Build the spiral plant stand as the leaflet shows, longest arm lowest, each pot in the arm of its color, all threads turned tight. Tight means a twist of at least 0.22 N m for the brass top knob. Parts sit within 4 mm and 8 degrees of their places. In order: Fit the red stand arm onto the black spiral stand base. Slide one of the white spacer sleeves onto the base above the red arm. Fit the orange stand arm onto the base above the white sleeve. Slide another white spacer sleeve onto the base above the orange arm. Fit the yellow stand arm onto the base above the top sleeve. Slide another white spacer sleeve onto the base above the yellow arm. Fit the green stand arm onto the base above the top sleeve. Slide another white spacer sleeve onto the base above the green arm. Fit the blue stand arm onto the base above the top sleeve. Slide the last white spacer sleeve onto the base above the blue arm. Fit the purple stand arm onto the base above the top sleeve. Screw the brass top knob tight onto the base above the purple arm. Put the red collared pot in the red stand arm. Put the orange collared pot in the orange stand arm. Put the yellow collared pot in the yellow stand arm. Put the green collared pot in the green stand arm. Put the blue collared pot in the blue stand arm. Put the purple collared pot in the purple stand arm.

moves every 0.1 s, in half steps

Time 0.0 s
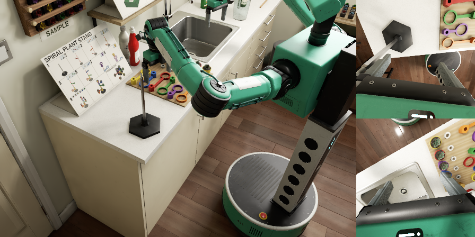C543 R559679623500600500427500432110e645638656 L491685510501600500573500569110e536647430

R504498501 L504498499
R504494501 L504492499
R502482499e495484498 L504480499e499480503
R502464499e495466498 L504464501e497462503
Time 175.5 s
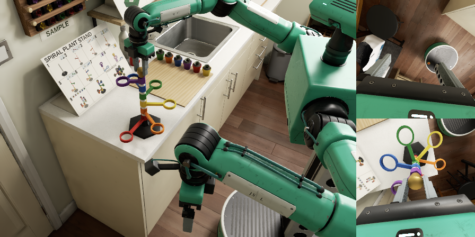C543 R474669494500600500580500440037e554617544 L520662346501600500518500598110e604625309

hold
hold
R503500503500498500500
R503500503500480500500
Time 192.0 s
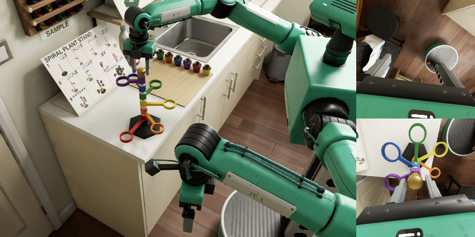C543 R475669494500600500597500475044e553619545 L520662346501600500518500598110e604625309

R503498503500388500500
R503498501500388500500
R503498501501388502500
R503498501501388502500
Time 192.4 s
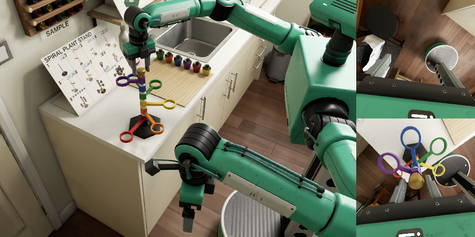C543 R474669494500600500579500562044e552622546 L520662346501600500518500598110e604625309

R505498502500388500500
R505500502500388500500
R503500503500388500500
R503498501500390500500
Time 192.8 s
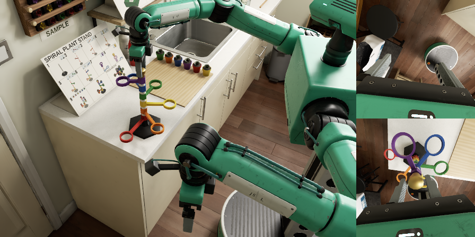C543 R475669494500600500509500600044e551625547 L520662346501600500518500598110e604625309

R503498501500388500500
R503498501500388500500
R505498502500390500500e496506495
R505498502500390500500
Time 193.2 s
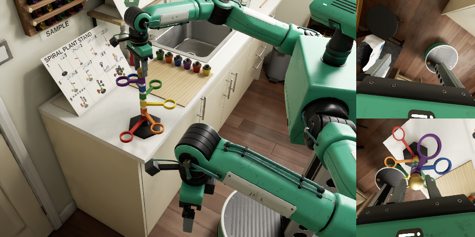C543 R475670494500600500433500575044e550627547 L520662346501600500518500598110e604625309

R503498503500388500500
R503498501500388500500
R503500501500390500500
R503500501500388500500
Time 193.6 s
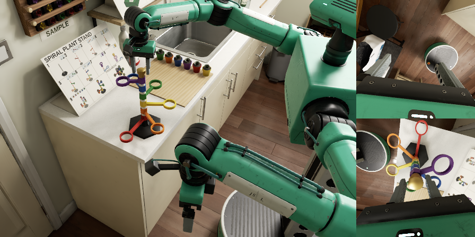C543 R475670494500600500400500503044e550629547 L520662346501600500518500598110e604625309

R503498503500388500500
R505496502500388500500
R505498502500388500500
R503500503500388500500
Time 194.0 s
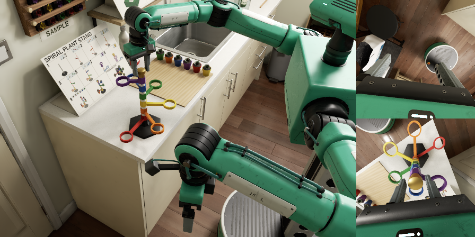C543 R475669494500600500430500429044e550630548 L520662346501600500518500598110e604625309

R503500501500388500500
R503498501500388500500
R503498503500390500500
R503498503500406500500
